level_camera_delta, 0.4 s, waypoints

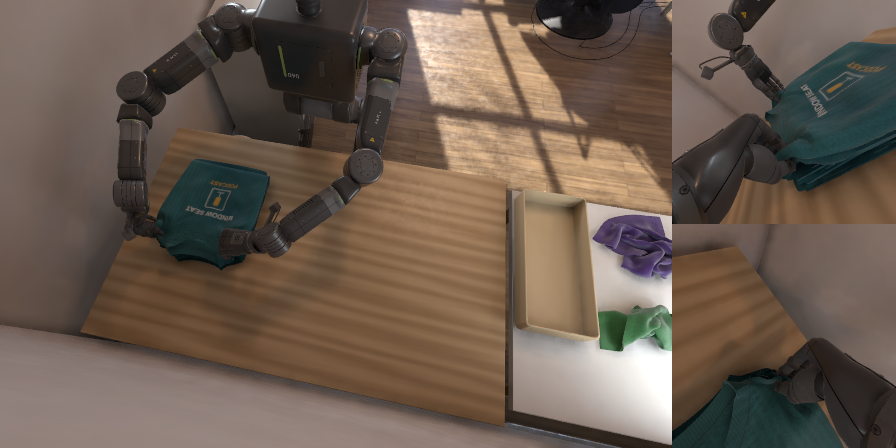R -566 983 403, 31 95 3, -94 32 -11, 0, tips 16 40 125, 21 53 126, 1 51 126, -13 47 121, -28 49 109. L -324 984 363, -30 95 5, 94 31 -17, 2, tips 15 -34 125, 21 -52 126, 1 -50 127, -12 -48 122, -27 -49 110. Base. Camera 1070, -1 92 40, 100 1 0

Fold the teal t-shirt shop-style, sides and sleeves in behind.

R499501494t504539479i497474488m503489494r500500500l500501500 L498501495500500500498t504459480i498524489m504512493r500501500l500500500 B500500500
